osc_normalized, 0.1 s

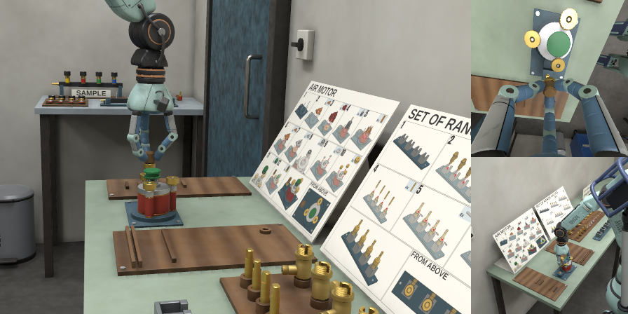R 362 99 110, -1 -1 -100, -93 36 0, 16, tips 0 -16 146, 15 8 146, -13 8 146. Base. Camera 225 -1052 364, 27 94 -22, 96 -26 4

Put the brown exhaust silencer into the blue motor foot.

[-0.004, 0.010, -0.068, 0.006, -0.003, 0.014, 0.97, 0.000, 0.000, 0.000, 0.000, 0.000, 0.000, 0.000, 0.000, 0.000, 0.000, 0.000, 0.000]
